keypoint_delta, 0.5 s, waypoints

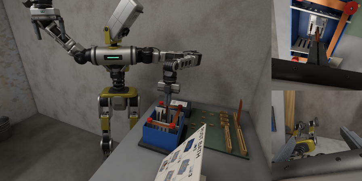R -409 36 759, 0 100 0, -100 0 3, 110. L 166 387 714, -3 100 -6, 90 0 -43, 2. Base. Camera 601, -1 39 92, 100 2 0

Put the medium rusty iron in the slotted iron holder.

R499500500 L496505480500500517508500513
